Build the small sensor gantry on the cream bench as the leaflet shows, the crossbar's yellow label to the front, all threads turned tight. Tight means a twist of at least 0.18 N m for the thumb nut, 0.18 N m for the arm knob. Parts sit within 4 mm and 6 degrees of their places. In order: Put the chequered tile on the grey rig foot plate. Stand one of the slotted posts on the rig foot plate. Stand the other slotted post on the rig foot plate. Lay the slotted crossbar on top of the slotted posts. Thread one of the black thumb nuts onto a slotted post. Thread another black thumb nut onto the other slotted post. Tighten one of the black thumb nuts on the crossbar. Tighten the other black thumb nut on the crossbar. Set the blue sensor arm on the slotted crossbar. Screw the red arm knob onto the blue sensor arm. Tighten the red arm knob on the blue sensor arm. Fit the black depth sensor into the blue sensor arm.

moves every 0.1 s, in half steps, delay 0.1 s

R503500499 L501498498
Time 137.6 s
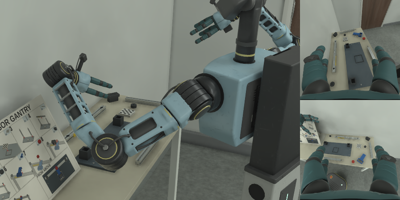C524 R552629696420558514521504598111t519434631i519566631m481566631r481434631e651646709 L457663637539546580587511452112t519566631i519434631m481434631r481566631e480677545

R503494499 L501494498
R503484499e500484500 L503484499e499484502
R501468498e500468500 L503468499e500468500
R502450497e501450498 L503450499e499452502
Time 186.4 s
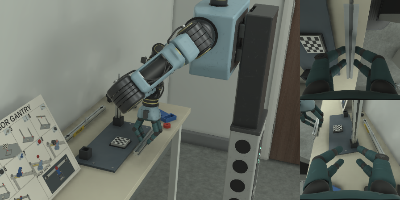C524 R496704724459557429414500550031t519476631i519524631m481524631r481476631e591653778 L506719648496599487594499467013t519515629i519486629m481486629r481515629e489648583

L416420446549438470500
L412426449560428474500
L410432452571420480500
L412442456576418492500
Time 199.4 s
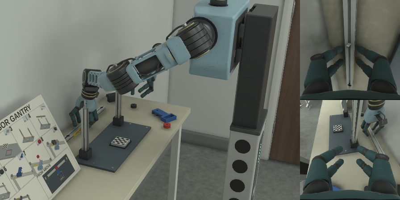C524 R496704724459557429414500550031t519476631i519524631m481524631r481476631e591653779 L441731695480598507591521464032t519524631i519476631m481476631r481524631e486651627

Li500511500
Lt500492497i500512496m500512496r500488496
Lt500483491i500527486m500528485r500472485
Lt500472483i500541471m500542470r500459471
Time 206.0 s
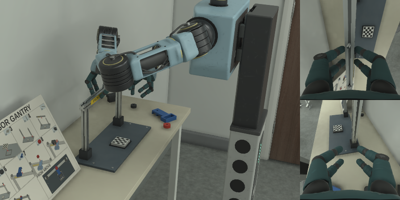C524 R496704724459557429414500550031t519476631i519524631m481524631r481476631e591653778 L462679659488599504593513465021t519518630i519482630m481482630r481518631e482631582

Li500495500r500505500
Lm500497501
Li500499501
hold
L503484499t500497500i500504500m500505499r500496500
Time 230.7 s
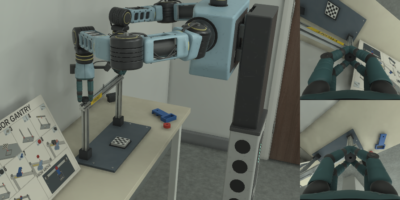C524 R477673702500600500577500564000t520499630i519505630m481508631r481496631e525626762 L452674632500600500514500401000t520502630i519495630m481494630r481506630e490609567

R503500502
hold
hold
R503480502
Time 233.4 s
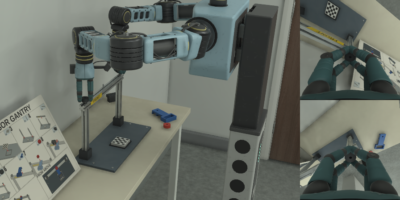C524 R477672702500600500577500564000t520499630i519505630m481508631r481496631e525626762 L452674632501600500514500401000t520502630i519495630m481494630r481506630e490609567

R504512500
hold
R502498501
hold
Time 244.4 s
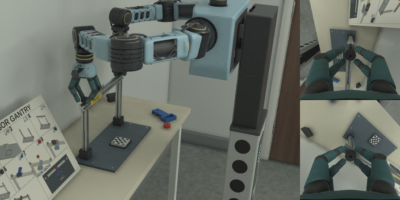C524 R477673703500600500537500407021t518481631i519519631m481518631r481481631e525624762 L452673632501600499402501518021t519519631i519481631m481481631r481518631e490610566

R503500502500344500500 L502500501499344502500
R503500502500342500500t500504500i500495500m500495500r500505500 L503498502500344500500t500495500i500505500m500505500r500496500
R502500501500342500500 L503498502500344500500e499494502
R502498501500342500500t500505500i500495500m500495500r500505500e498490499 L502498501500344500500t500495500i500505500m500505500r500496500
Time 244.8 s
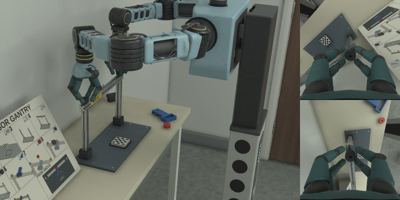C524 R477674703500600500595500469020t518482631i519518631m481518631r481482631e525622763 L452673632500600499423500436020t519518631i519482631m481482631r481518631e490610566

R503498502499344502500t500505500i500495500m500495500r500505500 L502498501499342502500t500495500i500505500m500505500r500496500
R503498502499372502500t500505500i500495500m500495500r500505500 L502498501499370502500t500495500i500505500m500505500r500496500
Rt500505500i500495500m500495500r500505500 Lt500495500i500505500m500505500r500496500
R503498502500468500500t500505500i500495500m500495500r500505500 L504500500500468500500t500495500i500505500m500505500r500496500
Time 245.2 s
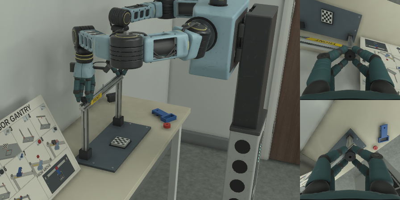C524 R477673703500600500586500551007t518488631i519512631m481511631r481488631e525621763 L452673632500600499497499400007t518511631i519488631m481488631r481513631e490608567

R502498501500494500500t500505500i500495500m500495500r500505500 L504500500500496500500t500495500i500505500m500505500r500496500
R502500501500530500500t500505500i500500499m500495500r500500499 L503500502500530500500t500500499i500505500m500500499r500495500
R502500501500576500500t500502499i500495498m500495498r500505498e500502500 L502498501500576500500t500501499m500500499r500495500
R503500502500618500500t500505497i500491496m500490495r500510496 L502498501501618498500t500497499i500503499m500503499r500498499
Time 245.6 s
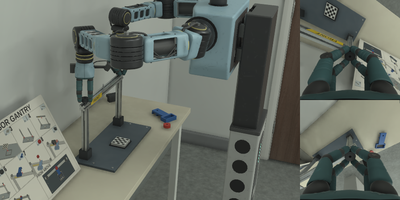C524 R477673703500600500580500559000t518493632i519509632m481508632r481491632e525621763 L452673632500600500507499400000t519507632i519492632m481491632r481510631e490608566

R503500502500642500500t500507496i500487494m500486493r500514494 L502498501501642498500t500493498i500507496m500509497r500494497
R503498502500652500500t500507496m500487493 L503498502500652500500t500490497i500512494m500513495r500489495
R503498502500656500500e497502496 L503498502500654500500t500490496i500514493m500514494r500487494
R503498502500656500500t500507497i500489495m500487494 L503498502500656500500
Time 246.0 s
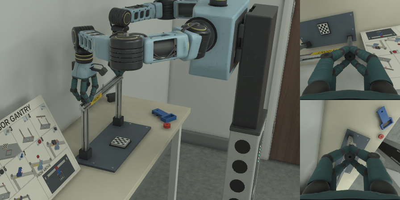C524 R477674703500600500598500482000t519494630i519506630m481506631r481494631e525622763 L452673632501600500432500426000t519505631i519493631m481495630r481508631e490609566

R502498501500656500500r500512494 L504498500500656500500i500514493e499494502
R504498500500656500500 L504498500500656500500
R503498499500656500500 L502498501500656500500
R503498502500656500500 L502498501501656498500m500510495
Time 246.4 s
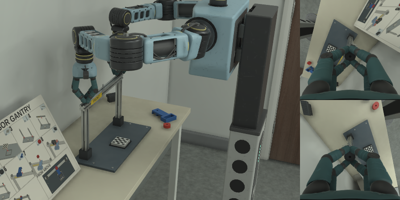C524 R477674703500600500549500413000t519494630i519506630m481507631r481494630e525623762 L452673632501600499400501505000t519504630i519493631m481497629r481505630e490609566

R503498502500656500500 L502498501501656498500
R503498502500656500500 L503498502503656499500
R503498502500656500500i500489495e500510496 L504498500502656501500e501498503
R503498502500656500500 L503498502502656501500
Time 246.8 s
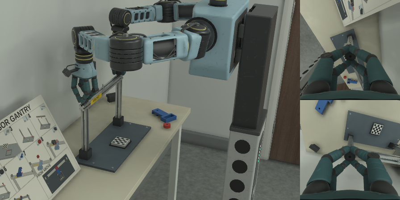C524 R477674703500600500475500403000t519494630i519506630m481507631r481494630e526626762 L452673632501600499431501572000t520504630i519493631m481498629r481505630e490610567

R502498501500656500500 L503498502500656500500
R502498501499656502500 L503498502501656498500
R502498501499656502500e500514496 L503498502501656498500
R504498500499656502500 L503498502501656498500e500494500
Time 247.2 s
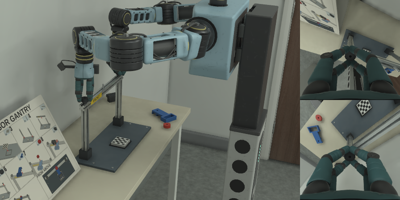C524 R477674703500600500410500457000t519494630i519505630m481506631r481494630e526628761 L452673632500600499511501599000t520504630i519493631m481498629r481505630e490610566

R504498500500656500500 L504498500501656498500
R504498500500656500500 L503498499500656500500
R503498502500656500500 L503498499500656500500
R503498502500656500500e501516494 L502498501500656500500
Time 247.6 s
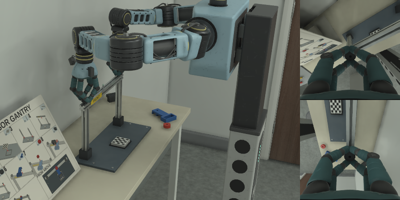C524 R477674703500600500409500541000t519494630i519505630m481506631r481494630e526630761 L452673632501600499583500555000t520504630i519493631m481498629r481505630e490609566

R503498502499656502500 L503498502501656498500
R503498502500656500500 L503498502501656498500
R503498502500656500500 L503498502501656498500e499496502
R502498501500628500500t499506497i500491495m500489494r500510495 L503498502500628500500t499494497i500512494m500506496r500493496
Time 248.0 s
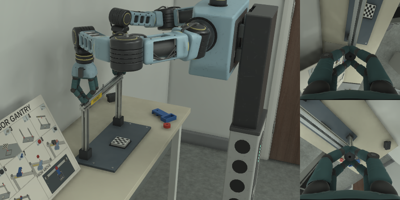C524 R477674703500600500484500599000t519494630i519505630m481506631r481494630e527635759 L452674632501600500592499461000t520504630i519493631m481498629r481505630e490610566

Rt499499499i500500498m500498497r500501498 Lt499502499i500503497m500497499r500501499
Rt499491500i500510500m500508499r500491500 Lt499511501i500493500m500487502r500510501
Rt500488501i500513501m500512500r500488501 Lt499514501i500489500m500484502r500513501
R504498500t500489501i500513502m500512501r500487501 L503496499t499514501i500488500m500484502r500513501
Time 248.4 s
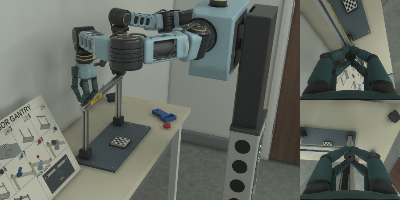C524 R477674703500600500527500596000t519491630i519507629m481508630r481492630e527636759 L452674632500600500567500426000t519507630i519492630m481495629r481507630e490609566

Rt500492501i500507501m500507501r500490501 L503498499t499511500i500493500m500491501r500510501
Rt499495500r500493500 Lt499507500m500497500
Rt499500500r500499500 Lt500501500r500502500
Rt500502500r500502500 Lt500497500r500498500
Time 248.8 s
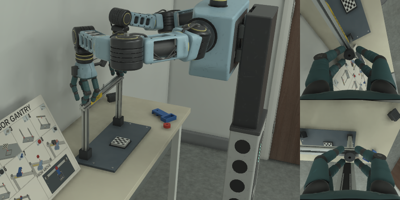C524 R477674703500600500528500596023t519479631i519519631m481519631r481479631e527636759 L452673632500600500566499425024t518522631i519481631m481481631r481521631e490609566

R503498502500474500500t500503500e499490502 L503498502500474500500
R503498502500426500500 L503498502500428500500
R503498502500384500500 L503498502499384502500
R502500501500358500500 L502498501499358502500
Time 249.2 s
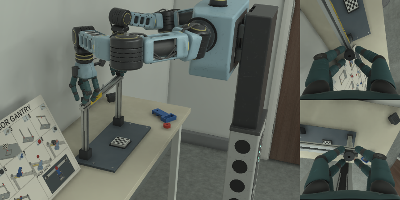C524 R477674703500600500515500599021t518481631i519519631m481519631r481481631e527635759 L452673632501600500576499435022t518519631i519481631m481481631r481519631e490609566

R502500501500348500500e497474510 L502498501499348502500
R502498501500346500500 L502498501500344500500
R503498502499344502500 L504498500500344500500
R503498502500344500500 L504498500499344502500
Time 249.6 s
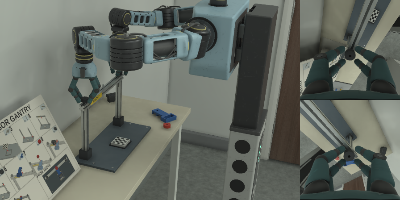C524 R477674703500600500438500579021t518481631i519519631m481519631r481481631e526632760 L451673632500600500599500510022t518519631i519481631m481481631r481519631e490609566

R503498502500344500500 L504498500499344502500e498496503
R502500501500344500500 L503498502499344502500
R502500501500344500500 L502498501499344502500
R502498501500344500500e496480503 L502500501499344502500
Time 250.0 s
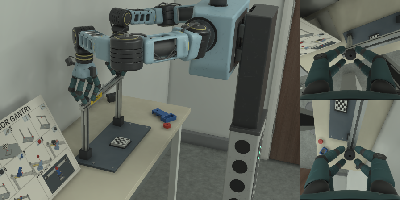C524 R477674703500600500400500492021t518481631i519519631m481519631r481481631e526629761 L452673632500600500546500589022t518519631i519481631m481481631r481519631e490609566

R503498502500342500500 L502500501499342502500
R503498502500342500500 L503498502500342500500
R503500502500344500500 L503498502500342500500e499494502
R502500501500344500500 L503498502500344500500
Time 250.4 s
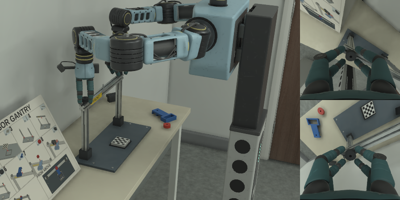C524 R477674703500600500434500425021t518481631i519519631m481519631r481481631e526626762 L452673632500600500472500596022t518519631i519481631m481481631r481519631e490610566

R502498501500344500500 L502498501499344502500
R502498501500344500500e497482501 L502498501497344501500
R503498502500344500500 L502498501497344501500
R503500502502342501500 L503498502500344500500
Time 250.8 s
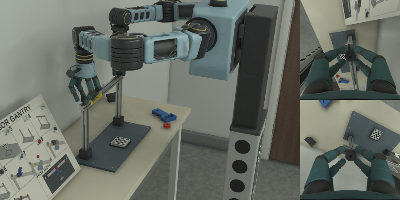C524 R477674703500600500526500403021t518481631i519519631m481519631r481481631e525624762 L452673632500600500404501529022t518519631i519481631m481481631r481519631e490609567

R503500502502342501500 L503498502499344502500
R502498501500342500500 L503498502499342502500
R503498499500344500500t500505500i500495500m500495500r500505500 L503498499500342500500t500496500i500504500m500504500r500495500e498498503
R502498501500344500500e499486502 L502500501500342500500
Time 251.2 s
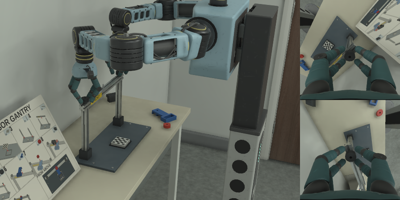C524 R477674703500600500591500459021t518482631i519519631m481519631r481481631e525622762 L452673632500600499417500445021t518519631i519481631m481481631r481519631e490609566

R503500502500344500500t500505500m500495500r500505500 L502498501500344500500t500496500i500504500m500504500r500495500
R503498502500344500500t500505500i500495500m500495500r500505500 L503498502499344502500t500496500i500504500m500504500r500495500
R503498502500372500500t500505500i500495500m500495500r500505500 L503498502499372502500t500496500i500504500m500504500r500495500
R503498502499420502500t500505500i500495500m500495500r500505500 Lt500496500i500504500m500504500r500495500
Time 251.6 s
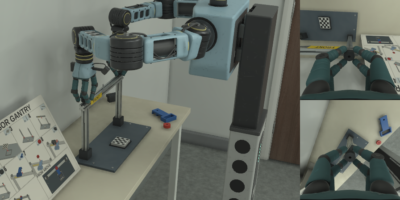C524 R477674703500600500594500534010t518487631i519514631m481513631r481486631e525621763 L452673632500600500478500402013t518514631i519486631m481486631r481513631e490609566

R502500501499466502500t500505500i500495500m500495500r500505500 L503498499500466500500t500496500i500504500m500504500r500495500
R502500501499494502500t500505500i500495500m500495500r500501500 L503498499500494500500t500495500i500504500m500504500r500495500
R502500501500530500500i500495500m500494500 L503498499500530500500t500495500i500504500m500505500r500495500
R503500502500578500500t500502499i500498499m500496499r500504499 L503500502500578500500t501500500i500505500m500499500
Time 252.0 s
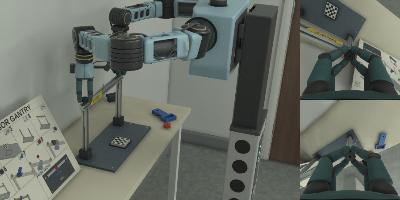C524 R477674703500600500578500563000t519493632i519509631m481509632r481490632e525620763 L452673632500600500511499401004t518509631i519490631m481489631r481508631e490609566

R503500502500618500500t500505497i500493497m500492496r500510496e499504497 L503500502501618498500t500501500i500505500m500499500e497496505
R503500502500642500500t500508495i500489494m500488493r500514494 L503500502501642498500t500497499i500503499m500504499r500495498
R502500501500652500500t500509496i500487494m500486493r500514494 L503500502500652500500t500493498i500508496m500509497r500491496
R502498501500656500500r500513494 L503500502500654500500t500491496i500512493m500514494r500486493
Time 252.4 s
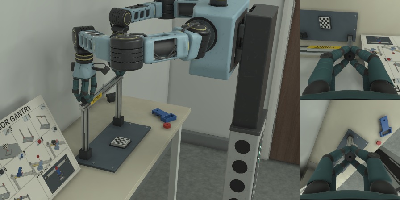C524 R477674703500600500599500514000t519494631i519507631m481507631r481492631e525621763 L452673632501600500459500409000t519508631i519492632m481490631r481507632e490609566

R503498502500656500500e499506497 L503498502500656500500t500492496i500513493m500513494r500485493
R503498502500656500500 L502498501500656500500t500492496m500513494
R504498500500656500500 L502498501500656500500
R504498500500656500500 L504498500500656500500r500486493e498496503
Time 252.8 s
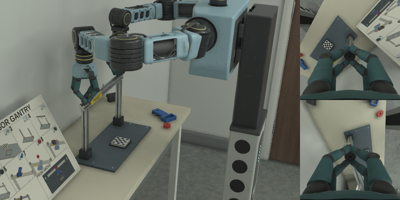C524 R477674703500600500567500426000t519495631i519507631m481506631r481493631e525623762 L452674632501600500401500483000t519505630i519492631m481493630r481506631e490610566

R502498501500656500500 L504498500500656500500t499493497
R502498501500656500500e501510498 L503498502501656498500
R502498501499656502500 L503498502501656498500
R503498502499656502500 L502498501501656498500
